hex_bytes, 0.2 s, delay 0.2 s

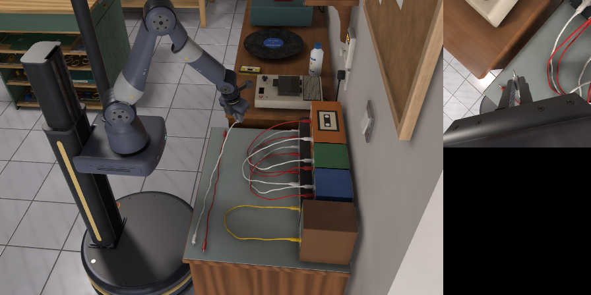R 20 1056 1311, 18 95 24, 78 1 -63, 12. Base. Camera 1154, -3 68 73, 100 5 0

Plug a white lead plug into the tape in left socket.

A479968296EA7F9B4FFFF800800800
